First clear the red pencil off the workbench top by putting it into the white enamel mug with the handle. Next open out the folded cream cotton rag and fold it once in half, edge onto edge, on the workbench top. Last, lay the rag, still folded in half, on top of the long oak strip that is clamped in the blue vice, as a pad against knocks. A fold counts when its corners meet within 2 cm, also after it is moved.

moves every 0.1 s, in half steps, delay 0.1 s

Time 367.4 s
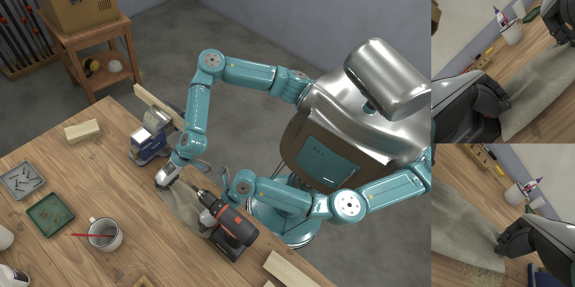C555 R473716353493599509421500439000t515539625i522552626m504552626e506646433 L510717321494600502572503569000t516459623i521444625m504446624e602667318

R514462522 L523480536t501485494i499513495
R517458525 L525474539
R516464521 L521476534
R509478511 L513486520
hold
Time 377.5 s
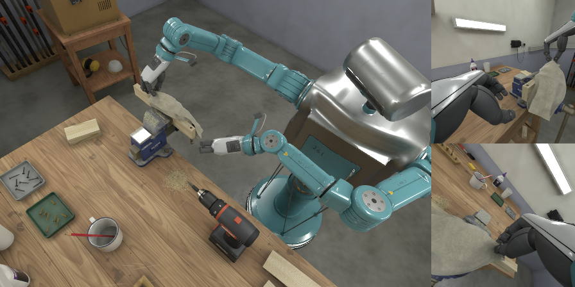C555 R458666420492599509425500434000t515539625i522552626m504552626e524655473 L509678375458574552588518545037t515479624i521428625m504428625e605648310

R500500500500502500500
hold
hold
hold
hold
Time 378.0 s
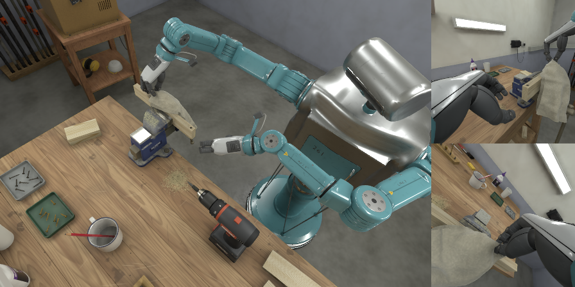C555 R458666420492599509424500435000t515539625i522552626m504552626e524655473 L509678375458574552588518545037t515479624i521428625m504428625e605648310

hold
hold
hold
hold
hold
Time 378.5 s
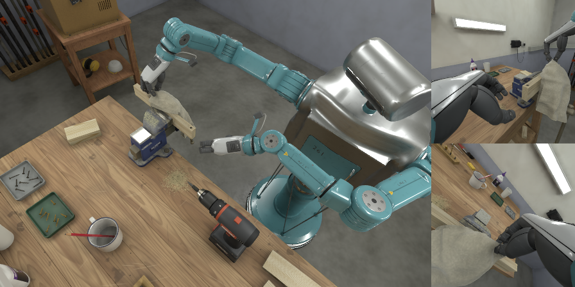C555 R458666420492599509424500435000t515539625i522552626m504552626e524655473 L509678375458574552588518545037t515479624i521428625m504428625e605648310

hold
hold
hold
hold
R514476495498498504500 L513498490
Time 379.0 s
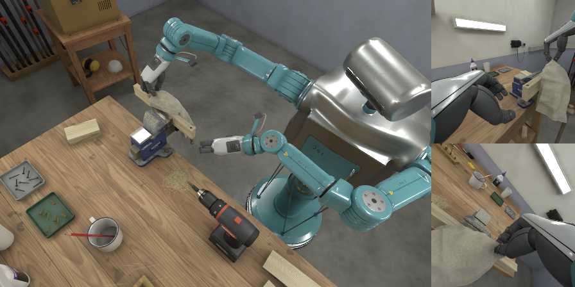C555 R458666420492599509424500435000t515539625i522552626m504552626e524655473 L509678375458574552588518545037t515479624i521428625m504428625e605648310

R527448489498498507500 L527494482
R538430483497498510500 L536492477
R539424482496500511500 L536492477
R541424484496500511500 L534492479
R541426481497498510500 L534492479
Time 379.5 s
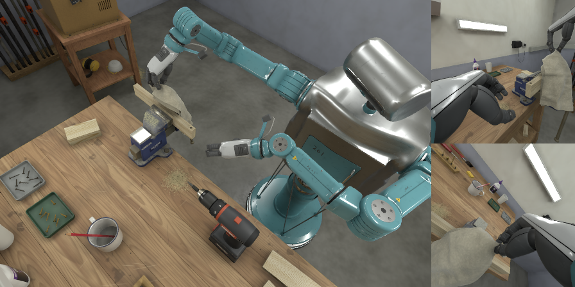C555 R465653417486599507425494434000t515539625i522552626m504552626e523653473 L516676371458574552588519545037t515479624i521428625m504428625e608648304

R543428477497498510500 L534492479
R545430473497498510500 L530492480
R544432468497498510500 L517496487
R546434464497498510500 L506498495
R546438462497498510500
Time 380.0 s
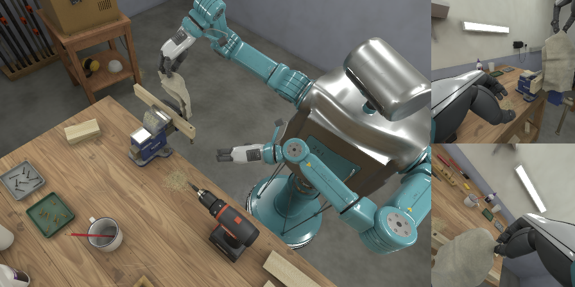C555 R476634411476597504427485433000t515539625i522552626m504552626e520646468 L523674366458574552587519545037t515479624i521428625m504428625e614647297

R546440462497498510500
R545444460497498510500
R542452457498500507500
R538464455498500504500
R536474455500500503500
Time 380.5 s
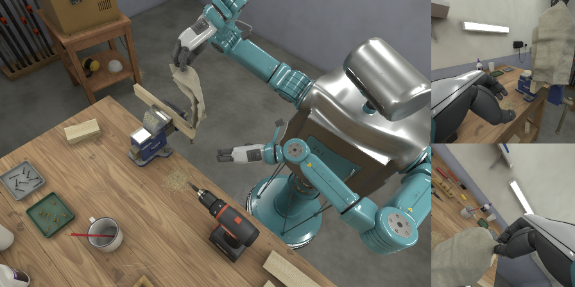C555 R487619400468595501429477433000t515539625i522552626m504552626e518635461 L524674366458574552588518545037t515479624i521428625m504428625e614647296

R534484456
R530490457
R528494458e501474479
R525496460
R517496477498498501500
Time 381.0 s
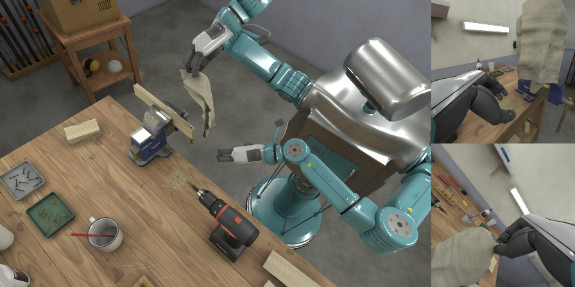C555 R496615388467594502429476433000t515539625i522552626m504552626e517626453 L523674366458574552588518545037t515479624i521428625m504428625e614647296

hold
R500500500
hold
hold
hold
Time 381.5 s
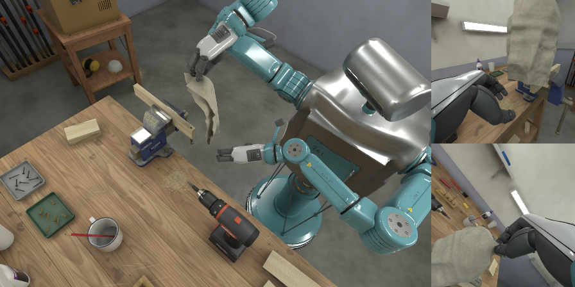C555 R498614385466594501430475433000t515539625i522552626m504552626e517625452 L523674366458574552588518545037t515479624i521428625m504428625e614647296

hold
hold
hold
hold
hold
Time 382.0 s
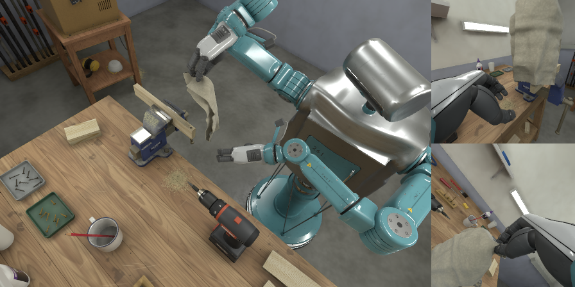C555 R498614385466594501430475433000t515539625i522552626m504552626e517625452 L523674366458574553588518545037t515479624i521428625m504428625e614647296

hold
hold
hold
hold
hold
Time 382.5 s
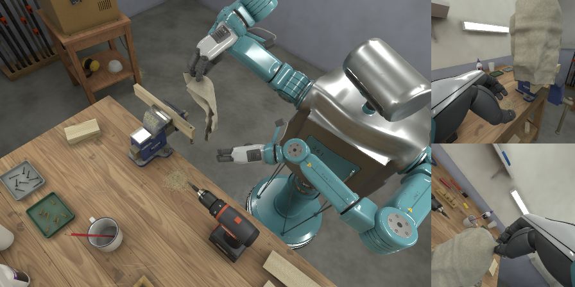C555 R498614385466594501430475433000t515539625i522552626m504552626e517625452 L523674366458574552588518545037t515479624i521428625m504428625e614647296

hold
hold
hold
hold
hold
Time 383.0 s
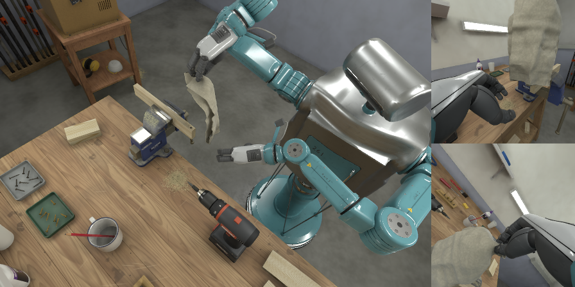C555 R498614385466594501430475433000t515539625i522552626m504552626e517625452 L523674366458574552588518545037t515479624i521428625m504428625e614647296

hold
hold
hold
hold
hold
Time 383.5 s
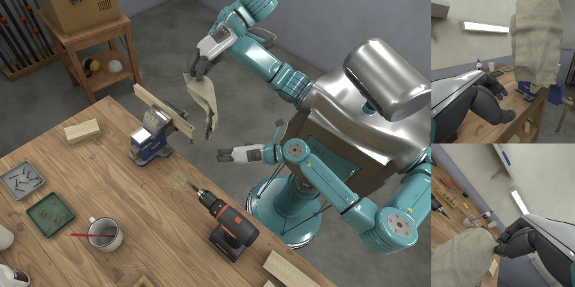C555 R498614385466594501430475433000t515539625i522552626m504552626e517625452 L523674366458574552588518545037t515479624i521428625m504428625e614647296

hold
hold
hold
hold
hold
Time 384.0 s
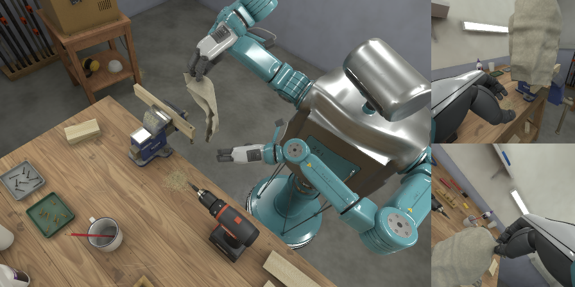C555 R498614385466594501430475433000t515539625i522552626m504552626e517625452 L523674366458574552588518545037t515479624i521428625m504428625e614647296

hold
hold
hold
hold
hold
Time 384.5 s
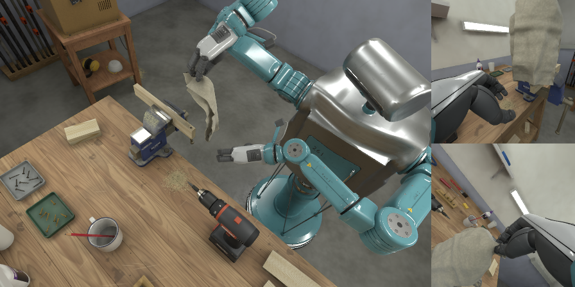C555 R498614385466594501430475433000t515539625i522552626m504552626e517625452 L523674366458574552588518545037t515479624i521428625m504428625e614647296

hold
R498502501502502499500
R492512506502512496500
R484524512502522493500
R479534519503530490500
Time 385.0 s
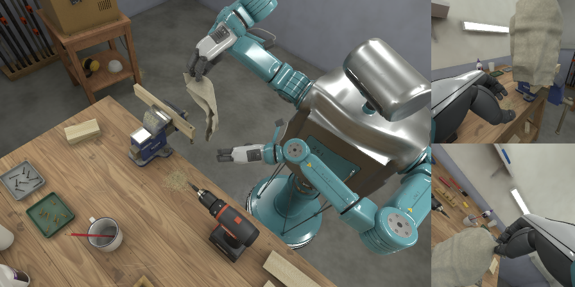C555 R497616386468595503426477437000t515539625i522552626m504552626e517625451 L524674366458574552588518545037t515479624i521428625m504428625e614647296

R474536522503532490500
R473536524503526490500
R470534526502520493500
R468532527502514496500
R466528529500510497500
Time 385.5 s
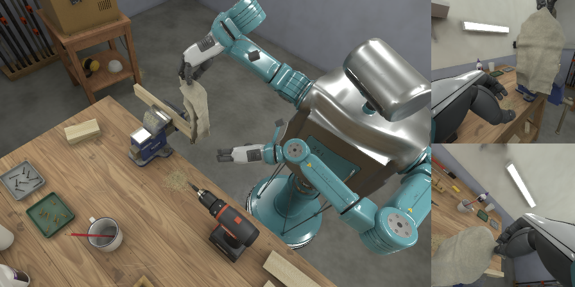C555 R491624392477597511413485454000t515539625i522552626m504552626e516628453 L523674366458574553588518545037t515479624i521428625m504428625e614647296

R468526527
R470524526502504499500
R481516518
hold
hold
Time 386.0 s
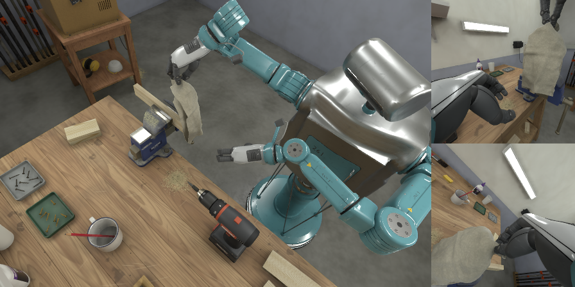C555 R483631399479597513410486459000t515539625i522552626m504552626e516634457 L523674366458574552588518545037t515479624i521428625m504428625e614648296

hold
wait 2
R494498492
R488500484
R483504485
R482506493
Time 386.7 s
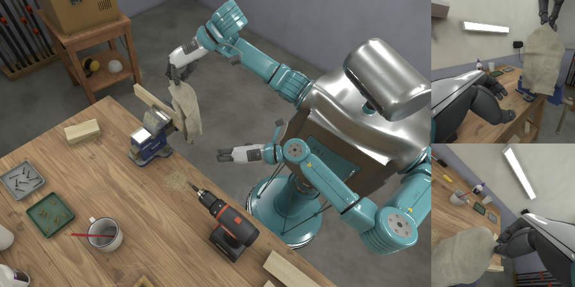C555 R482631397479597513410486459000t515539625i522552626m504552626e516634456 L523674366458574552588518545037t515479624i521428625m504428625e614647296

R481508502499500498500
R483510508500500497500
R491508507
hold
R500500500
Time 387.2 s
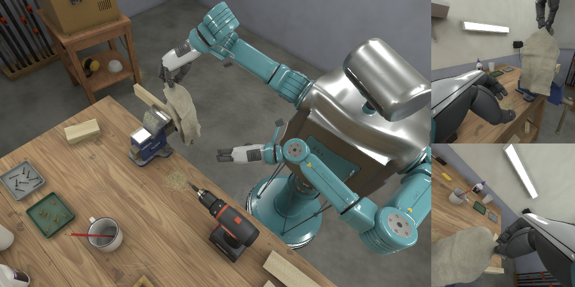C555 R478633397481597514410488459000t515539625i522552626m504552626e515635456 L523674366458574552588518545037t515479624i521428625m504428625e614648296

hold
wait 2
R486502505
R473504511
R468510515
R471512518502498499500
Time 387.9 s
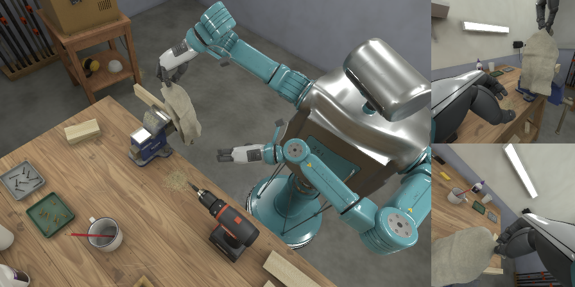C555 R475633398480597514410488459000t515539625i522552626m504552626e515636457 L524674366458574553588518545037t515479624i521428625m504428625e614648296

R475512520502496499500
R477514523500496497500
R477516523500496497500
R477516523502496499500
R477514523502496499500
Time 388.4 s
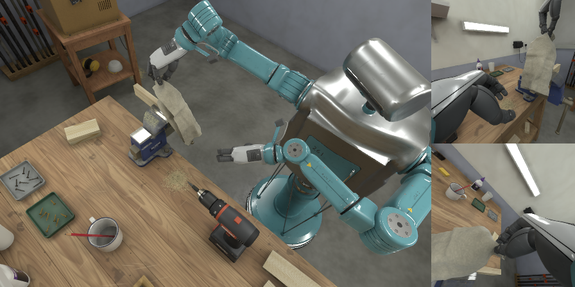C555 R469637404482597514411490456000t515539625i522552626m504552626e516639460 L523674366458574552588518545037t515479624i521428625m504428625e614648296

R479514522502496499500
R488510514
hold
hold
hold
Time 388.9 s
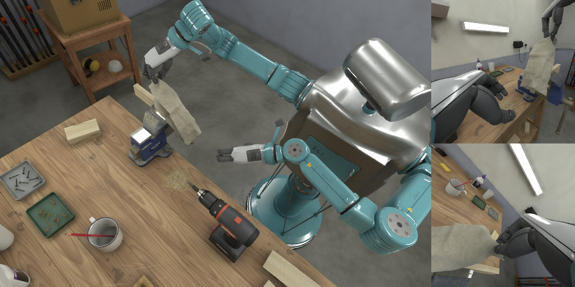C555 R465640408482597514412491454000t515539625i522552626m504552626e517642462 L523674366458574552588518545037t515479624i521428625m504428625e614648296

hold
hold
hold
R489510509500494497500
R478524517502488496500
R474532522505486496500
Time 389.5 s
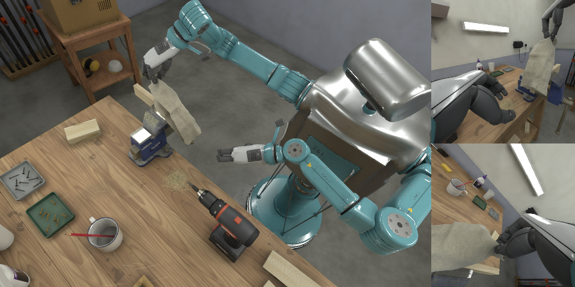C555 R463641409483598514413492451000t515539625i522552626m504552626e517642462 L524674366458574553588518545037t515479624i521428625m504428625e614647296

R475532520505486496500
R476532518503486498500
R478534517502486499500
R479536516502488499500
R481538512503490498500
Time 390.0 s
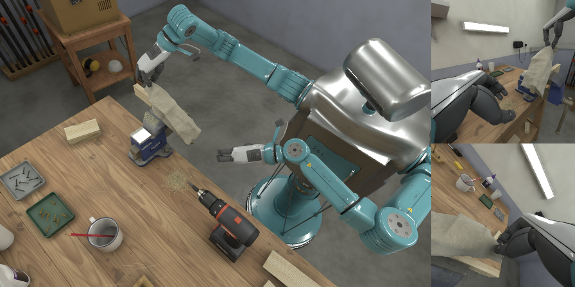C555 R457650414484597515420496440000t515539625i522552626m504552626e519647466 L523674366458574552588518545037t515479624i521428625m504428625e614648296

R483540511503490498500
R483536511502490499500
R491522507
R497508502
hold
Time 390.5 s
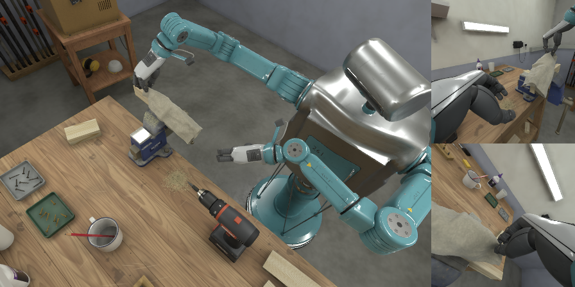C555 R453658416484597515424498435000t515539625i522552626m504552626e520650468 L523674366458574552588518545037t515479624i521428625m504428625e614648296

hold
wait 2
R497510502500498497500
R495522506499498496500
R495526509498498497500
R497522510498496497500
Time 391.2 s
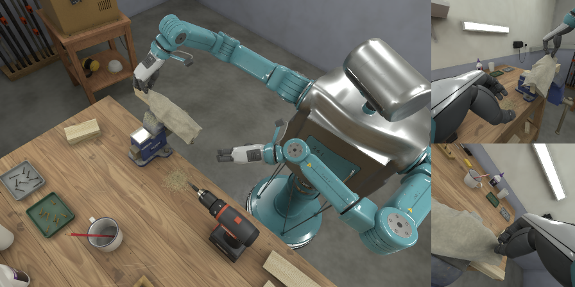C555 R453661417486598515425499434000t515539625i522552626m504552626e520650469 L523674366458574553588518545037t515479624i521428625m504428625e614648296

R505516514498496497500
R510510520498496497500
R513508520498496497500
R509508518498496497500
R503514510498498497500
